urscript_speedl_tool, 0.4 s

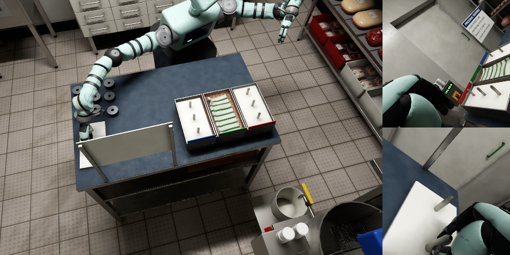R -478 1184 610, 0 100 -1, -18 -1 -98, 1, tips 13 29 104, 15 48 105, 5 37 55. L 437 958 1049, -13 90 -41, 29 43 85, 24, tips 12 -21 105, 18 -57 105, 4 -57 105. Base. Camera 2075, 0 87 50, 100 0 0

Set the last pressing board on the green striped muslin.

speedl(in_tool([-0.002, 0.000, -0.016, 0.00, 0.00, 0.00]), a=5) # right
rq_move(255) # right
set_thumb([0.000, 0.000, 0.000]) # right
set_index([0.000, 0.000, 0.000]) # right
set_middle([0.000, 0.000, -0.004]) # right
speedl(in_tool([0.000, 0.000, 0.000, 0.00, 0.00, 0.00]), a=5) # left
rq_move(180) # left
set_thumb([0.000, 0.000, 0.000]) # left
set_index([0.000, 0.000, 0.000]) # left
set_middle([0.000, 0.000, 0.000]) # left
set_base([0.000, 0.000, 0.000])
